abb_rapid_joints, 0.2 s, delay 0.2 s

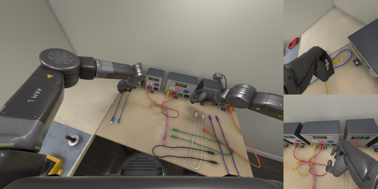R joints 103 82 -121 123 -116 37 -81, 416 -273 911, 5 67 -74, 83 -44 -34, 8, tips 17 30 107, 18 64 108, 6 44 74, -10 40 66, -22 39 59. L joints 94 9 -119 75 -103 88 -34, 534 105 841, 3 -7 -100, -24 -97 6, 0, tips 17 -38 107, 19 -53 108, 7 -45 62, -10 -43 56, -22 -42 51. Torso joints 299. Base. Head 0 50. Camera 86 -2 1383, 61 0 -79, 0 -100 0
T_ROB_R: MoveAbsJ [103.0,81.5,-121.3,122.9,-116.1,37.1,-80.7], vmax, fine, tool0;
T_ROB_R: g_MoveTo 8.4;
T_ROB_R: Set_thumb [17.5,30.4,106.8];
T_ROB_R: Set_index [17.8,63.9,107.9];
T_ROB_R: Set_middle [6.1,43.6,74.0];
T_ROB_R: Set_ring [-9.9,40.2,66.3];
T_ROB_R: Set_little [-21.5,39.5,59.1];
T_ROB_L: MoveAbsJ [93.7,8.7,-119.2,74.7,-102.9,87.9,-33.9], vmax, fine, tool0;
T_ROB_L: g_MoveTo 0.0;
T_ROB_L: Set_thumb [16.8,-38.0,106.6];
T_ROB_L: Set_index [18.9,-52.6,108.3];
T_ROB_L: Set_middle [6.6,-45.2,62.3];
T_ROB_L: Set_ring [-10.0,-43.3,55.9];
T_ROB_L: Set_little [-22.0,-42.1,51.1];
Set_torso [298.9];
Set_base [0.0,0.0,0.0];
Set_head [0.1,50.0];

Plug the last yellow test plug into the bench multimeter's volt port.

T_ROB_R: MoveAbsJ [103.0,81.6,-121.2,123.0,-116.2,37.2,-80.7], vmax, fine, tool0;
T_ROB_R: Set_thumb [17.4,30.6,106.7];
T_ROB_R: Set_index [17.8,63.6,107.8];
T_ROB_R: Set_middle [5.8,43.2,73.8];
T_ROB_R: Set_ring [-10.0,40.5,65.5];
T_ROB_R: Set_little [-21.0,39.5,58.5];
T_ROB_L: MoveAbsJ [90.3,4.3,-119.4,63.4,-103.5,85.4,-40.3], vmax, fine, tool0;
T_ROB_L: Set_thumb [19.1,-47.0,101.6];
T_ROB_L: Set_index [21.0,-44.6,103.3];
T_ROB_L: Set_middle [6.6,-45.2,62.2];
T_ROB_L: Set_ring [-10.1,-43.5,55.6];
T_ROB_L: Set_little [-21.6,-42.2,51.2];
